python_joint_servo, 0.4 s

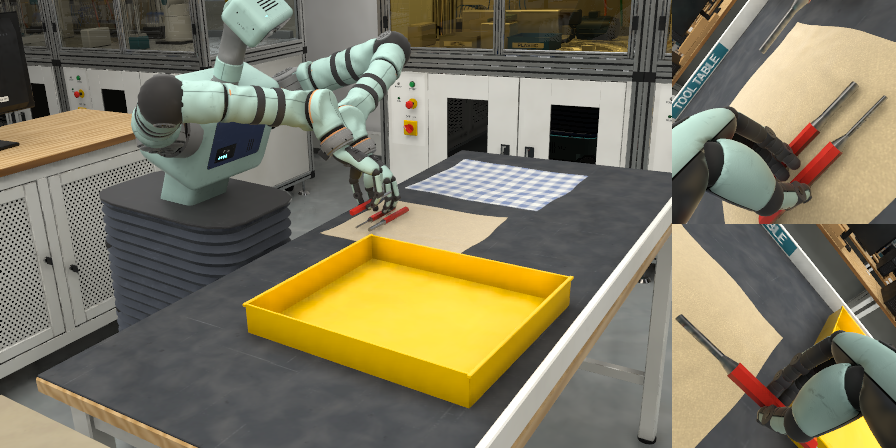R joints 128 70 -96 110 92 -75 95, 632 -155 841, 0 0 -100, 100 3 0, 9, tips 13 27 104, 18 48 105, 3 48 105. L joints 131 43 -103 112 86 -79 126, 565 2 773, 0 0 -100, -100 6 0, 13, tips 13 -26 105, 18 -52 106, 3 -52 106. Torso joints 65. Base. Camera 1373 -1294 1289, -55 76 -34, 82 57 -5
right.servo_j([2.227, 1.223, -1.682, 1.915, 1.611, -1.302, 1.651])
right.gripper.move(0.009)
right.move_thumb(0.013, 0.027, 0.104)
right.move_index(0.018, 0.048, 0.105)
right.move_middle(0.003, 0.048, 0.105)
left.servo_j([2.294, 0.758, -1.801, 1.960, 1.501, -1.387, 2.207])
left.gripper.move(0.013)
left.move_thumb(0.013, -0.026, 0.105)
left.move_index(0.018, -0.052, 0.106)
left.move_middle(0.003, -0.052, 0.106)
torso.move(0.065)
base.move(0.000, 0.000, 0.000)

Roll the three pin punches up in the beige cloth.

right.servo_j([2.243, 1.172, -1.702, 1.899, 1.611, -1.303, 1.689])
right.gripper.move(0.000)
right.move_thumb(0.015, 0.043, 0.099)
right.move_index(0.017, 0.036, 0.101)
right.move_middle(0.003, 0.043, 0.102)
left.servo_j([2.386, 0.848, -1.766, 1.995, 1.632, -1.419, 2.133])
left.gripper.move(0.051)
left.move_thumb(0.013, -0.005, 0.105)
left.move_index(0.018, -0.073, 0.106)
left.move_middle(0.004, -0.072, 0.106)
torso.move(0.067)
